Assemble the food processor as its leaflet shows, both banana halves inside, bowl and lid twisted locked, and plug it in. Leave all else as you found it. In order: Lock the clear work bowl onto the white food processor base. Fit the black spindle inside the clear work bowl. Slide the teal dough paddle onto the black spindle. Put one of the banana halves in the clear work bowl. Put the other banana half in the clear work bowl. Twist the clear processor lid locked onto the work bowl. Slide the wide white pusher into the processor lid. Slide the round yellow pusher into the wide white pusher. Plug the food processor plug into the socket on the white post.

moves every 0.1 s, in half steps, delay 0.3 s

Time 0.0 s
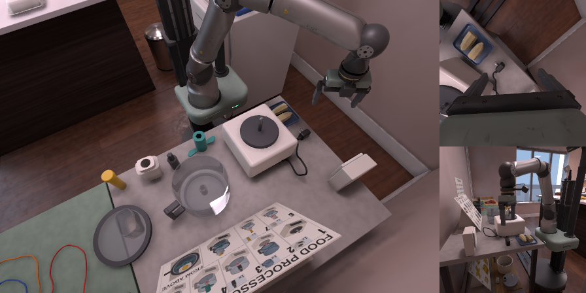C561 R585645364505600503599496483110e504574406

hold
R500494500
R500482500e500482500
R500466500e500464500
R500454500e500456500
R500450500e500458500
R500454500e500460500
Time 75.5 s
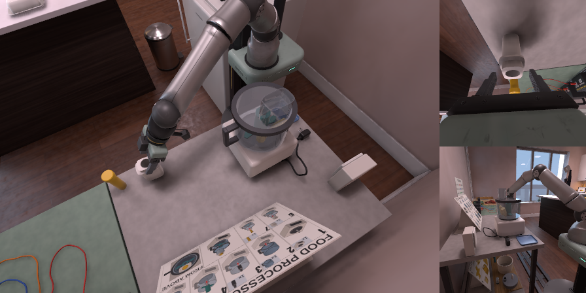C561 R427663324448583478539500408072e513579401

hold
hold
R500500500500500500460
R500500500500500500460
R500500500500500500460
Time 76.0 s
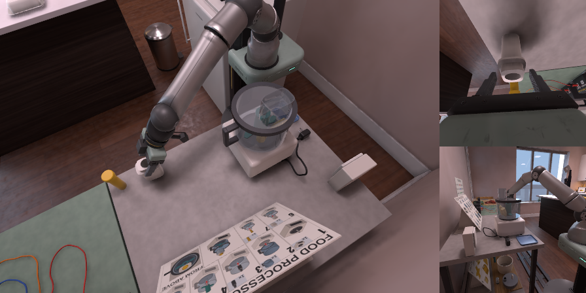C561 R426664324448583478539500408072e511582399

R500500500500500500490
R500500500500500500490
R500500500500500500490
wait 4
R502476500
R504448501
R512422503
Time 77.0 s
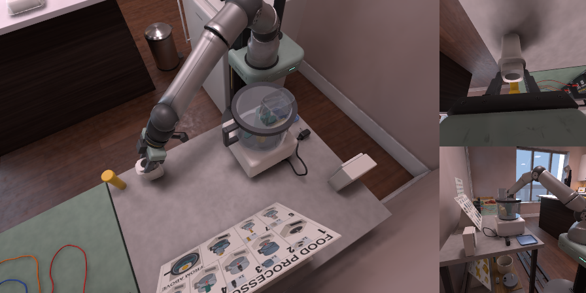C561 R426664324448583478539500408044e511582399

R520412502500498500500
R532406505e517458534
R540408506
R547410508500498500500
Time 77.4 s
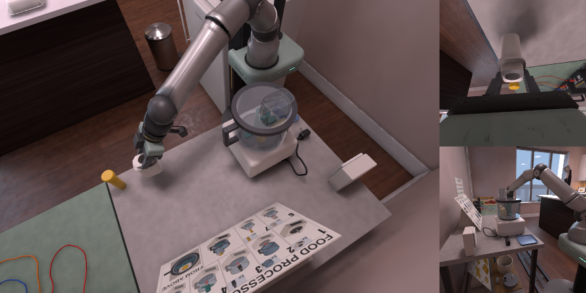C561 R427654324448583478539500408044e513577402

R556414506
R561418509
R565422510500498500500
R567424510
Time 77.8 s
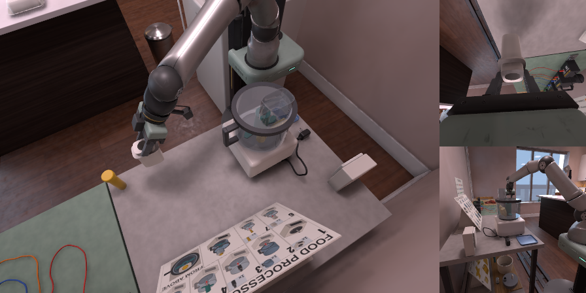C561 R436634325449583477541500409044e518568410

R572426509
R574430510500498498500
R575432512
R577434512500498500500
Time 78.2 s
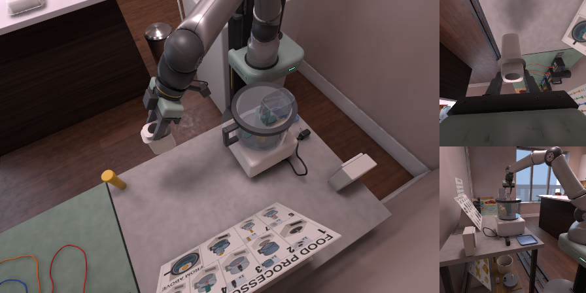C561 R450616327449583476542500409044e527560418

R579438511
R581440511500498500500
R583442512
R585444512500498500500
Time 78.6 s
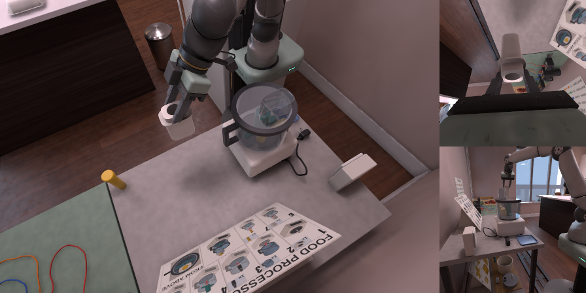C561 R467600330450583475544500410044e534555426

R586446510
R590450511502498500500
R591454513
R591460513500498498500
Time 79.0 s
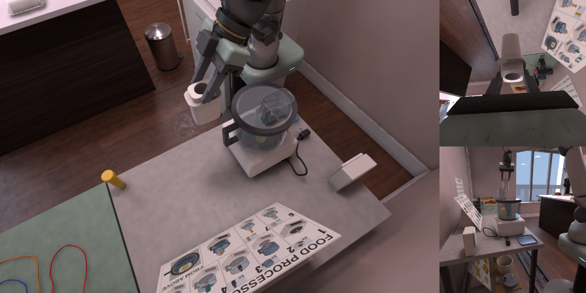C561 R486587332450583474545500411044e540551434

R591464513
R589474513500498500500
R583488512
R569504511500498500500
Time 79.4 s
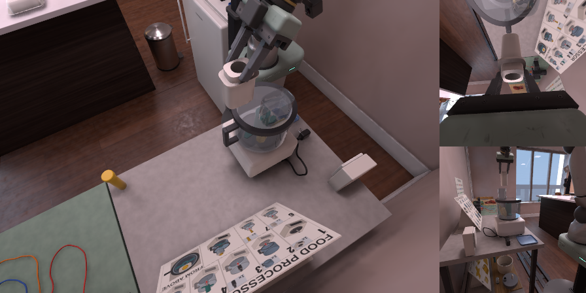C561 R506577335450583474546500411044e544550438

R552518507
R530526504
R514526501
R504516501
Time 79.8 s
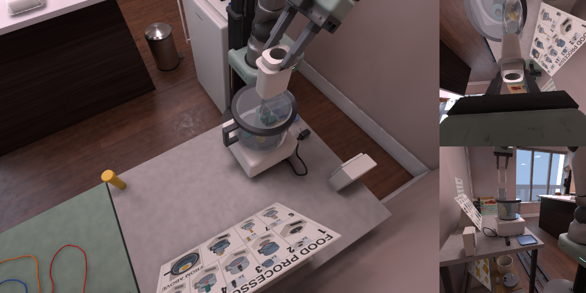C561 R524574338451583473548500412044e548549440

R502506500
hold
hold
R498514500500496500500
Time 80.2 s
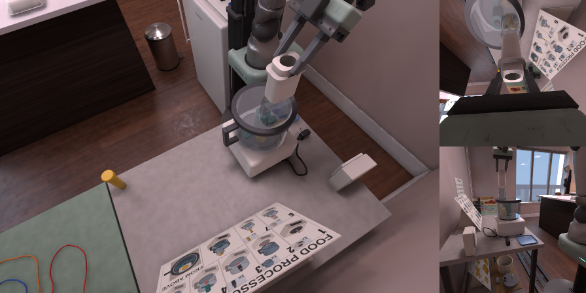C561 R529579338451583473548500412044e548549442

R498530498500494500500
R498536498500496500500
R500536500
R500536502
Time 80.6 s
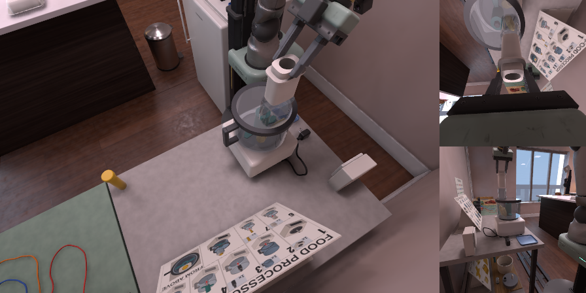C561 R529582338451583472549500413044e548549443

R500536500
R500536500
R500536500
R500536500
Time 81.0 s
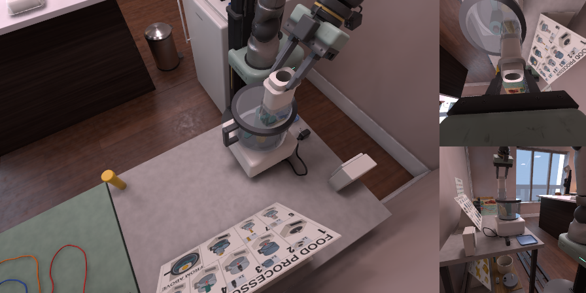C561 R528590338452583472550500414044e548548444

R500536500
R500530500
R500520500
R500512502
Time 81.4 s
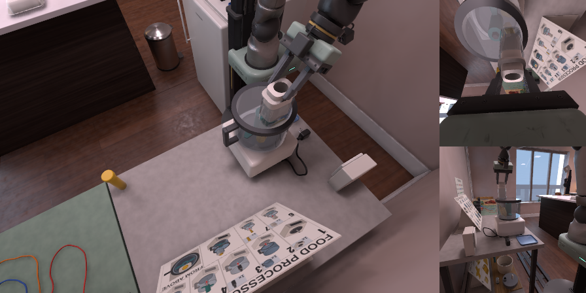C561 R528598338452583472550500414044e548548444

hold
hold
R500502500500500500515
hold
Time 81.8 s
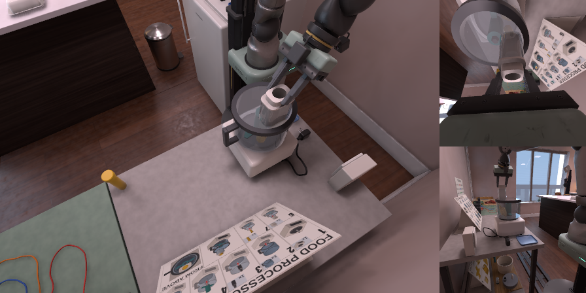C561 R528602338451583472550500414044e548548444

hold
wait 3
R492476500500500500506
R478458497500498500500
R446472493
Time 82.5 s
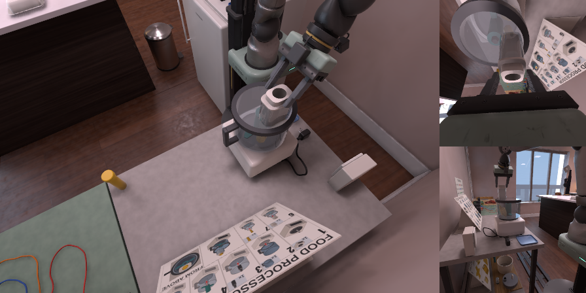C561 R528602338451583472550500414059e548548444

R415498486500498500500
R399516484500498502500
R399524486500498502500
R401530487500496502500
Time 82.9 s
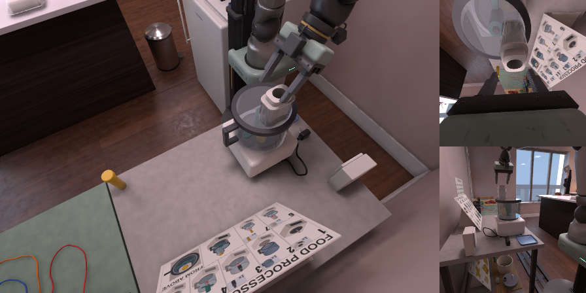C561 R522596337452583471551500414065e546548444

R401534485498496502500
R401538485
R403538485498496502500
R403540485
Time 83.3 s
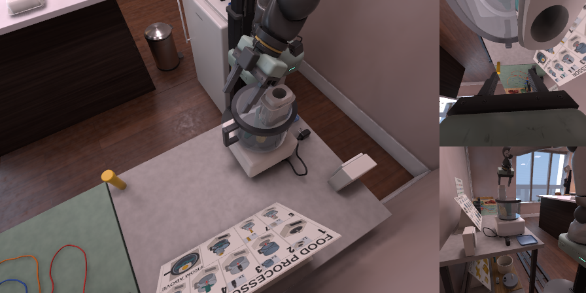C561 R500601334452582470553501415065e543549441

R403540485500496502500
R405542484500496502500e461518463
R405542486498496502500
R405544486498496502500
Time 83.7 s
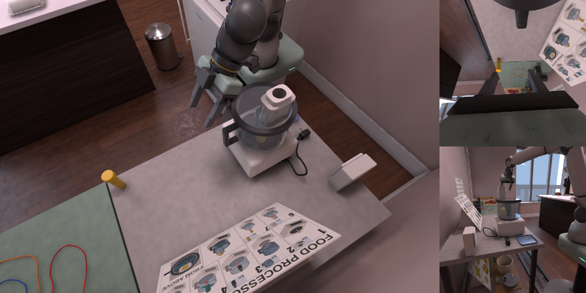C561 R478610331452582468555500416065e538552433

R407546484
R406546482500496502500
R405548484498496502500
R407548484498496502500
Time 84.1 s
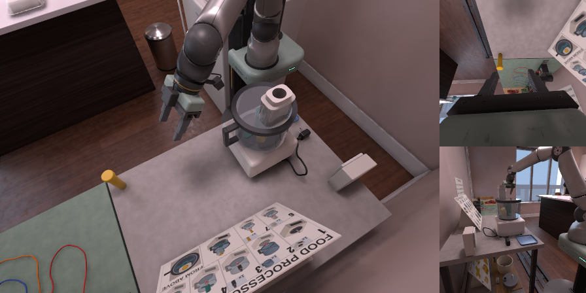C561 R456620327452581466557500418065e529556424

R410548483
R410550483498496502500
R410552483
R416550482500498502500
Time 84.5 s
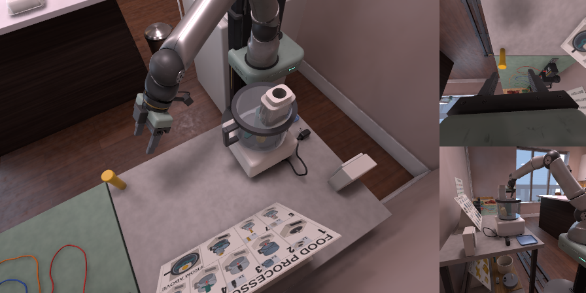C561 R435630324452580465559500420065e517565415

R426548482500498502500
R440540485498498502500
R450536485498498502500
R464530486
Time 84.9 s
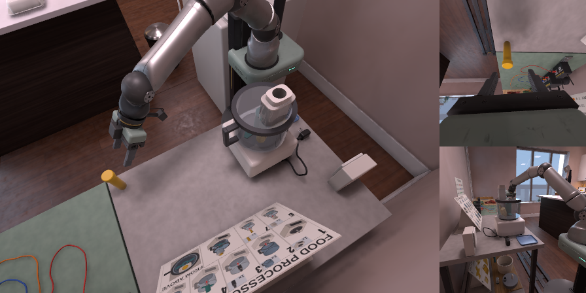C561 R415642320452580464561500421065e502577408

R476524489
R489512496
hold
hold
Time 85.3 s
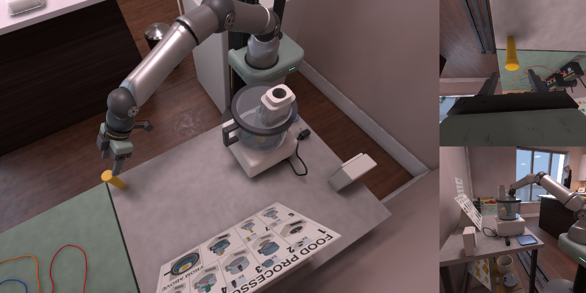C561 R404650317452579462562500422065e492589404

hold
R495512493
R488524487
R483530484
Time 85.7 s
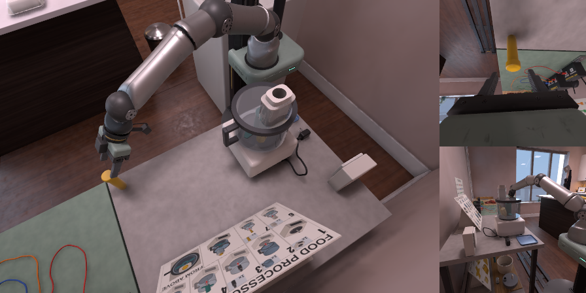C561 R402652316452579462562500422065e491591404

R483528486
R486524487
R490518490
R495510495
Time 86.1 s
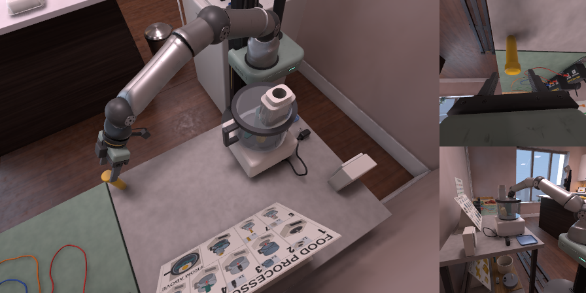C561 R400656314452579462562500422065e489596402

R498504500
hold
hold
R500500500500500502460
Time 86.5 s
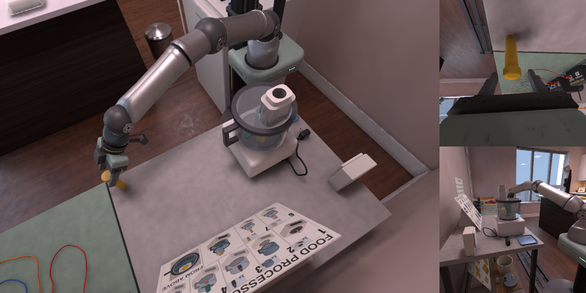C561 R398660312452579462562500422065e487602400

R500500500500500502460
R500500500500500500460
R498500500500500500490
R500500500500500500490
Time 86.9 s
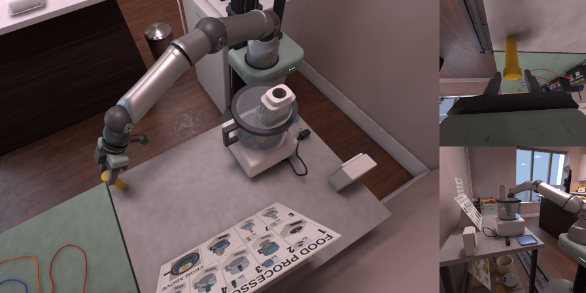C561 R398660312451579462562500422039e487601400

R500500500500500500490
hold
hold
hold
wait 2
